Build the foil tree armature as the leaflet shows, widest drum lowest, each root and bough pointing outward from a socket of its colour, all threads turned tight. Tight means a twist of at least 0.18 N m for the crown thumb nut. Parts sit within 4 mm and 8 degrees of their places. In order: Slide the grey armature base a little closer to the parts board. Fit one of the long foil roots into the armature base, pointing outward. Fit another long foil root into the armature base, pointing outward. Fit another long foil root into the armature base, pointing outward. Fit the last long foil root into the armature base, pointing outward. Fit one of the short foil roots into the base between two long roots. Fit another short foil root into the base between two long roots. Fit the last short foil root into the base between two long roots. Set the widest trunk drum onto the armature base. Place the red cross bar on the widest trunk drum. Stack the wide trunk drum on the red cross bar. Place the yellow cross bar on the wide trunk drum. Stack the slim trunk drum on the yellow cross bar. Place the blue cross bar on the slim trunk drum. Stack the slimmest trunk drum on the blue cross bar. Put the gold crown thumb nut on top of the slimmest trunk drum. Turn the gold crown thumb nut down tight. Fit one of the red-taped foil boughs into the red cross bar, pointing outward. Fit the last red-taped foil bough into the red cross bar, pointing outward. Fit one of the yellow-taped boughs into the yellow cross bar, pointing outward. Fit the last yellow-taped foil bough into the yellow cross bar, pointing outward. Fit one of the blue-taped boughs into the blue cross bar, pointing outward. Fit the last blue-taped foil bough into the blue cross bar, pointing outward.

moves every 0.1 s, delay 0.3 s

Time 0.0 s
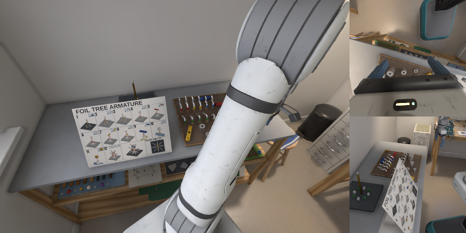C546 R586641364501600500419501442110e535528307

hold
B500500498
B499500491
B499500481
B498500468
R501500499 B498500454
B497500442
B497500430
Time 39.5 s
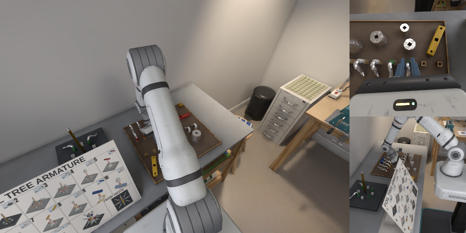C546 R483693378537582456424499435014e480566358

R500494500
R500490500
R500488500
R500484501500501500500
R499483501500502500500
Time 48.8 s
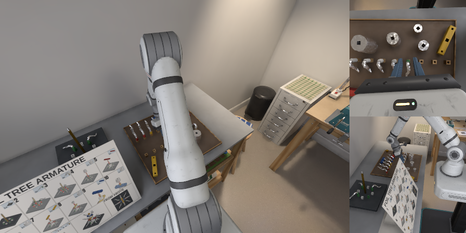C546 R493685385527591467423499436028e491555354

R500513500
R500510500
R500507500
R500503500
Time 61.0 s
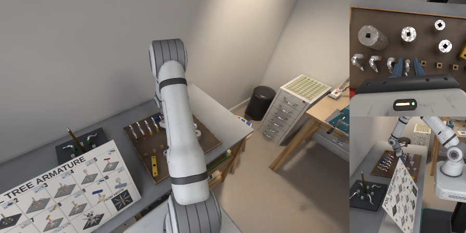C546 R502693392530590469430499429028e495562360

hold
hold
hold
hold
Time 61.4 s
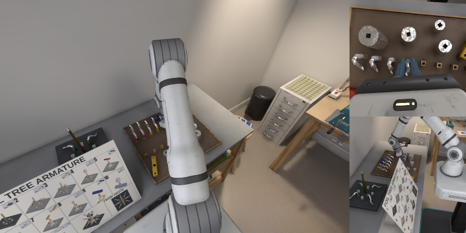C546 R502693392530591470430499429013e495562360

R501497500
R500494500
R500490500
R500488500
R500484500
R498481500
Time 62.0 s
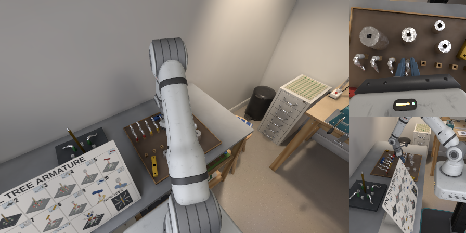C546 R502692392530591470430499429013e495561359

R489480500
R477480499499501501500
R463481498
R453481497500501501500
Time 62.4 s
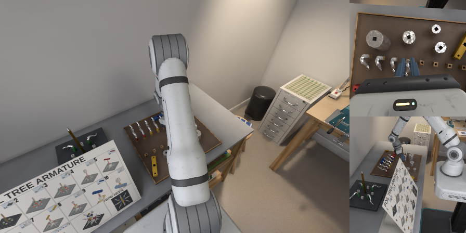C546 R502686392530591470430500429013e496557356

R447482496
R445483496
R444485497500500501500
R444486497501501502500
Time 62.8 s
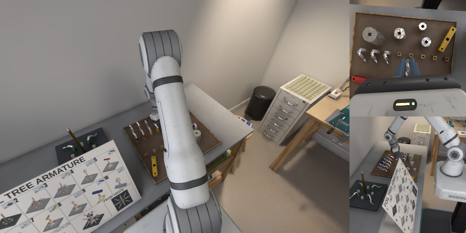C546 R491679391529591469429498430013e490554352

R444488497
R444489496
R443493497
R443495497
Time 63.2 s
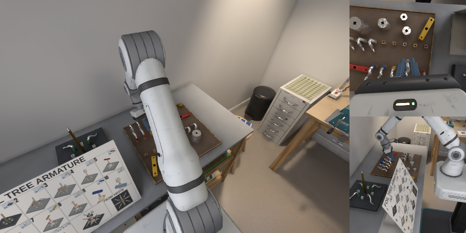C546 R466672389527591470429498430013e480553347

R443498498500501501500
R443500497
R443502497
R442503496
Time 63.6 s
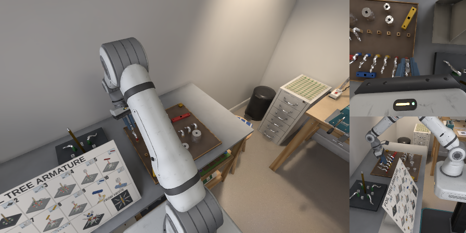C546 R443668388527592470428498430013e469557345

R442504496500501501500
R443505495
R444506495500500502500
R444507493501500502500
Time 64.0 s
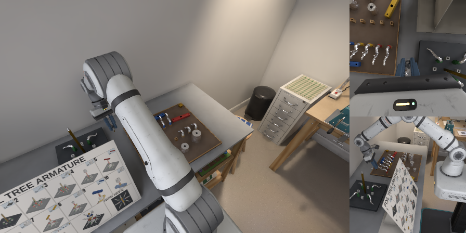C546 R423669387526592470428498431013e457566344

R444511491502499501500
R446514490502499500500
R454520490502499500500
R464523492502499500500
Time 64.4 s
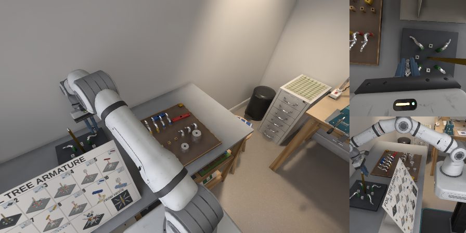C546 R397671384524592470427497431013e445580343

R478523495501498500500
R490520498500499499500
R498512500
R500504500
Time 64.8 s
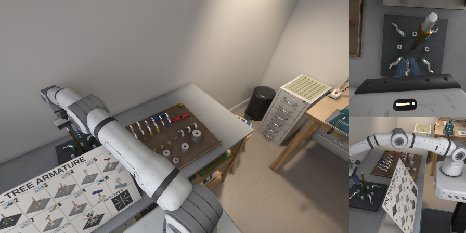C546 R379678380525593473429499430013e435599341

hold
hold
hold
R501501500501500501500
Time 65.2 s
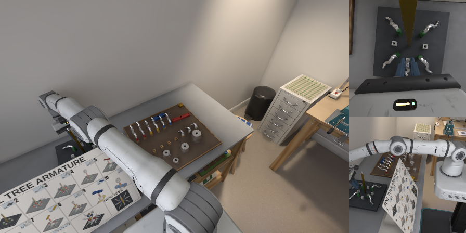C546 R376684379527593473429500429013e433608340

R501502500
R501503500
R501504500
R501504500500499500500
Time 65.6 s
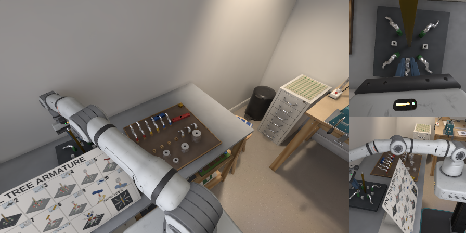C546 R376684379526593474429500429013e433607340

R500503500
R500504500
R500504500
R501504499
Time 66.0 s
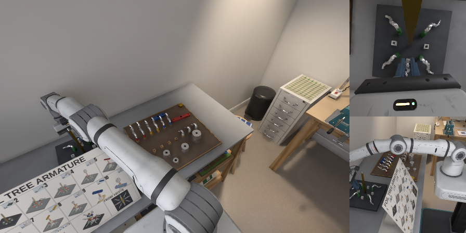C546 R376686380526593474429500429013e433606340

R500504500
hold
R500501500
hold
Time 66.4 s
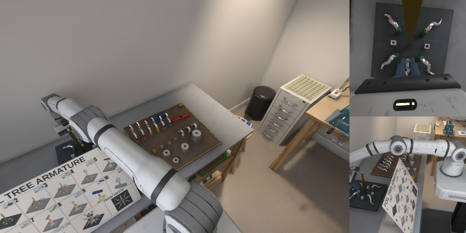C546 R376687380526593474430500429013e433608340

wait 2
R500502500
R500504500
R500505500
R500503500500500500512
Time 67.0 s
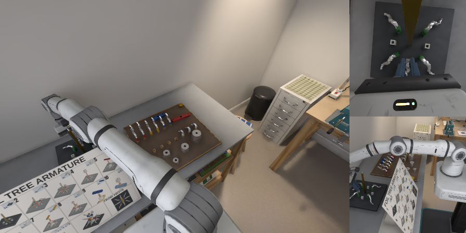C546 R376688380526593474430500429013e432608340

hold
hold
hold
R500499500
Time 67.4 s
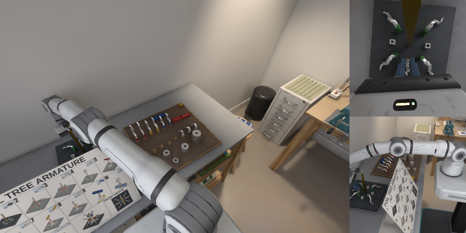C546 R376689380526593474430500429014e432610341

R499492501
R498484502
R500479503
R505479504500501501500
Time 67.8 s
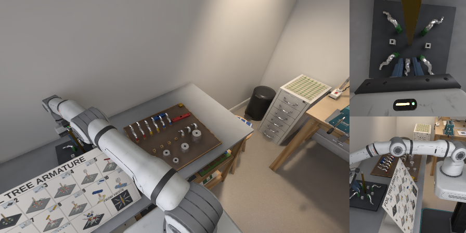C546 R376689380526593474430500429025e432610341

R519480505499501501500
R534480506
R547483507498501500500
R554487508497501499500
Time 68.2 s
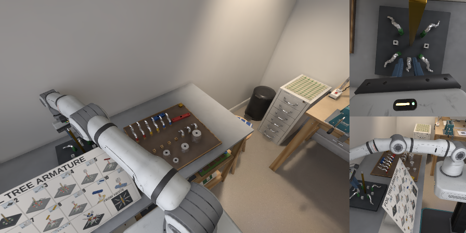C546 R377682381525593474429499429025e433606341

R558492509497500498500
R559494509498500498500
R559495507499500498500
R558496506499500498503
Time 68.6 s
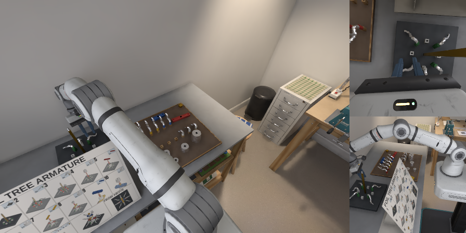C546 R396676384525592471428497430025e442586343

R558497506
R558497506499500498500
R559498506
R559500506
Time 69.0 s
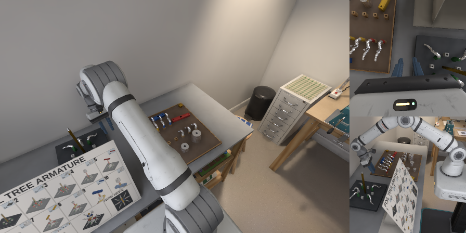C546 R417674387527591469429498430025e454572346

R558502506
R558503506500500499500
R558504507
R558505507
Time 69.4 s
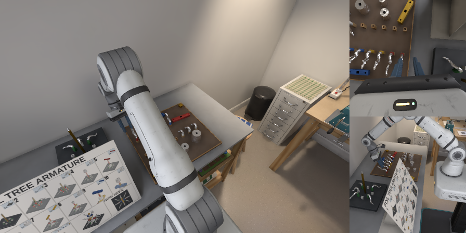C546 R443674390528591469428498430028e465563348

R558505507
R558506506500499499500
R558506506
R557506506
